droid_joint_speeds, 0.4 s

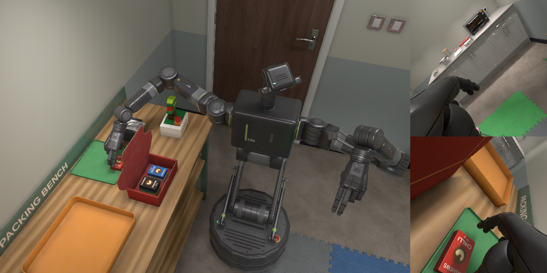R joints 76 119 -88 95 111 -38 -42, 264 -709 73, 2 -19 -98, 100 9 0, 96, tips 15 -9 124, 24 102 125, 7 102 126, -10 40 66, -22 39 59. L joints 108 67 -53 109 84 -93 31, 443 282 418, 21 -1 -98, -97 15 -21, 96, tips 15 12 123, 24 -106 124, 6 -106 125, -10 -40 66, -21 -39 60. Torso joints 254. Base. Camera 1175 45 1311, -68 -21 -70, -32 95 2

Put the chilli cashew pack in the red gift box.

[0.02, -0.03, -0.14, -0.02, 0.06, 0.11, -0.12, 0.00, 0.000, 0.000, 0.000, 0.000, 0.000, 0.000, 0.000, 0.000, 0.000, 0.000, 0.000, 0.000, 0.000, 0.000, 0.000, 0.00, 0.00, 0.00, 0.00, 0.00, 0.00, 0.00, 0.00, 0.000, 0.000, 0.000, 0.000, 0.000, 0.000, 0.000, 0.000, 0.000, 0.000, 0.000, 0.000, 0.000, 0.000, 0.000, 0.000, 0.000, 0.000, 0.000]
